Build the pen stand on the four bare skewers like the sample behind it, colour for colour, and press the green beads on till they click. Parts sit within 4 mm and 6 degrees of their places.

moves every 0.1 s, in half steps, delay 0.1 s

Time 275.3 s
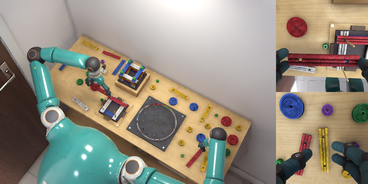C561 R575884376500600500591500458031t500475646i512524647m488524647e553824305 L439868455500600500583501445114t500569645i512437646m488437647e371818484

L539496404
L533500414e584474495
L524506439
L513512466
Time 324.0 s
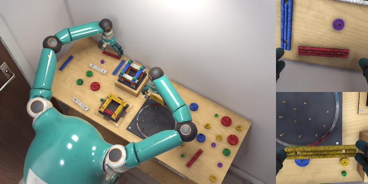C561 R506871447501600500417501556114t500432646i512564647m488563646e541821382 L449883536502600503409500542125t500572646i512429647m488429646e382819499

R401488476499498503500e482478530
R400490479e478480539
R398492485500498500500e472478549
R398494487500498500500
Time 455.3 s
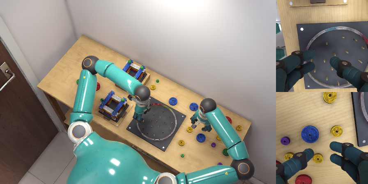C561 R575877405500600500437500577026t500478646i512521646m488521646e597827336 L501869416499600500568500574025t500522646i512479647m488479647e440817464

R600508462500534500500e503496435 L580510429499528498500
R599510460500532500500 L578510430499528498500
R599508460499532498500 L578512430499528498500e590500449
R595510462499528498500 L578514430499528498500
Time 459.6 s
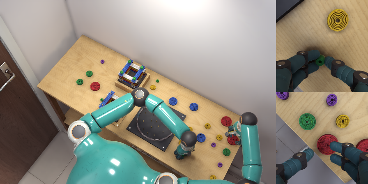C561 R610880392500600500465500594026t500478646i512521646m488521646e598828318 L545892378500600500594500534007t500512645i512488646m488488647e491830429

L457470539
L438470554
L428472564
L423472567
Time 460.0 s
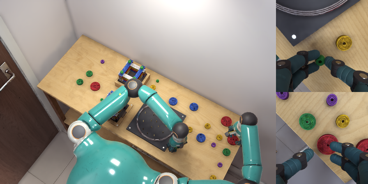C561 R610880392500600500465500594026t500478646i512521646m488521646e597828318 L532886389501600501594499534006t500512645i512488646m488489646e480826443

L421474568499500503500
L422476570
L422476570
L421478568e408484552
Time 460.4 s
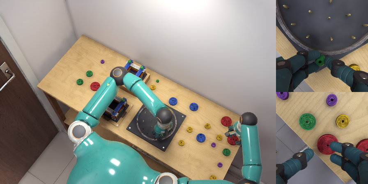C561 R610880392500600500465500594026t500478646i512521646m488521646e598828318 L512880406501600500594499534006t500512645i512488646m488489646e462824457

L423478567
L424478569
L422478570
L422478570
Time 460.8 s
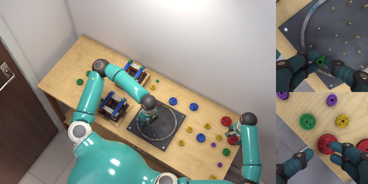C561 R610880392500600500465500594026t500478646i512521646m488521646e598828318 L495875421501600500594499534006t500512645i512488646m488489646e439822466

L421480568
L421482568
L422482570
L422482570e382498489
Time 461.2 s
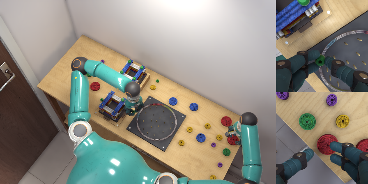C561 R610880392500600500465500594026t500478646i512521646m488521646e598828318 L477871436501600500594499534006t500512645i512488646m488489646e413823468

L420484571e381496478
L420486571e390498469
L424490569e401502465
R500500500 L428492564e413500461
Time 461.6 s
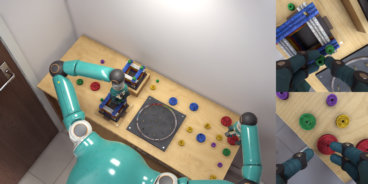C561 R610880392500600500465500594026t500478646i512521646m488521646e598828318 L459868451501600500594499534006t500512645i512488646m488489646e388823461

L441500550
L463508532
L483508518
L495504507
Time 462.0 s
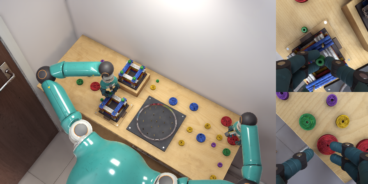C561 R610880392500600500465500594026t500478646i512521646m488521646e598828318 L452869457500600500594500534006t500512645i512488646m488489646e378823455

hold
hold
L502502508
L501506515
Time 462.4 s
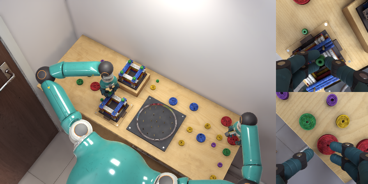C561 R610880392500600500465500594026t500478646i512521646m488521646e598828318 L452869458500600501594500534006t500512645i512488646m488489646e378823455

L500506516
L499504512
L501506506
L501510502
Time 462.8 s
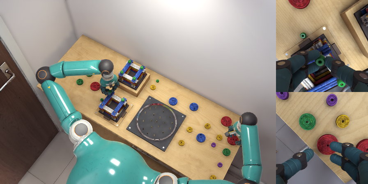C561 R610880392500600500465500594026t500478646i512521646m488521646e597828318 L452870460500600501594500534006t500512645i512488646m488489646e378823456

L500514500
L500516500
L500514500
L500512500
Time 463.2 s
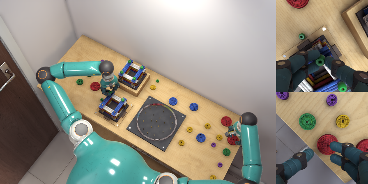C561 R610880392500600500465500594026t500478646i512521646m488521646e597828318 L452874460500600501594500534006t500512645i512488646m488489646e378824456

hold
hold
hold
Lt500496499i500503499m500504499
L500496500t500499500i500501500m500501500
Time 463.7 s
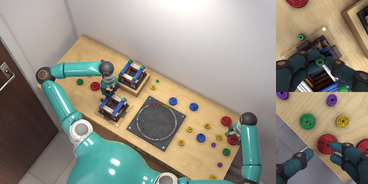C561 R610880392500600500465500594026t500478646i512521646m488521646e597828318 L452874460500600501594500534007t500512646i512488646m488488646e378824456

Lt500501500i500498500m500498500
L500494500t500502500i500497500m500497500
L500492500t500504500i500496500m500496500
L500488500t500508500i500492500m500492500
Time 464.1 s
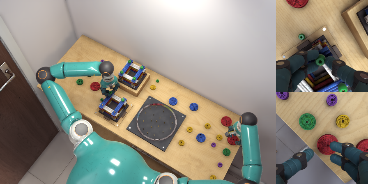C561 R610880392500600500465500594026t500478646i512521646m488521646e597828318 L452873460500600501594500534011t500514646i512486647m488486647e378824455

L495486498i500494500m500494500
L486488496
L479492491
L476496490498500501500
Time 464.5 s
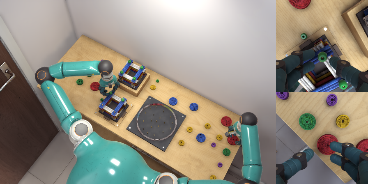C561 R610880392500600500465500594026t500478646i512521646m488521646e597828318 L450871460500600501594500534025t500522646i512480647m488480647e376823454

L481500494
L489502497
L495506498
L499508498
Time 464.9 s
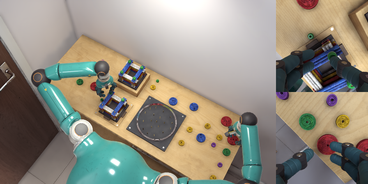C561 R610880392500600500465500594026t500478646i512521646m488521646e598828318 L447871458500600500594500534025t500522646i512479647m488479647e373823451

L500512500
L500518500
L497520499t500501500
L497524499t500502500
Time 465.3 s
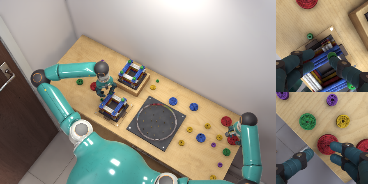C561 R610880392500600500465500594026t500478646i512521646m488521646e598828318 L447872458501600501594499534024t500521645i512479647m488479647e373823451

L497524499t500502501
L495526498t500503502
L495526498t500504503
hold
